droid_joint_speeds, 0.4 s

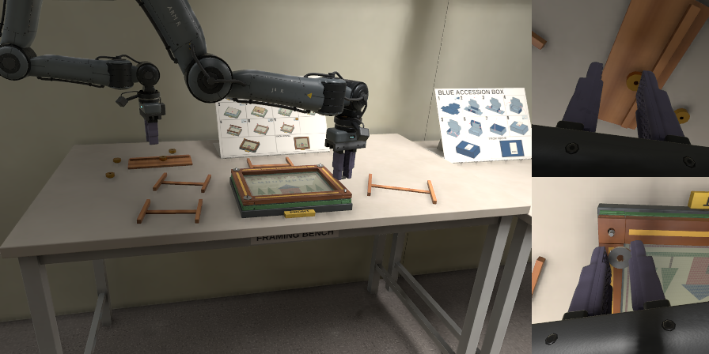R joints 18 11 26 66 -25 -87 -75, 494 -460 97, 0 0 -100, -95 30 0, 21. L joints -22 13 -30 115 13 -89 5, 253 128 97, 0 0 -100, 26 97 0, 34. Torso joints 638. Base. Camera -344 -1072 485, 63 68 -37, 74 -67 3

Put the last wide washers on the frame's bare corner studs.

[0.05, 0.04, -0.01, -0.09, -0.03, 0.02, -0.07, 0.88, 0.01, 0.00, 0.00, 0.00, 0.00, 0.00, 0.00, 0.64, 0.000, 0.000, 0.000, 0.000]
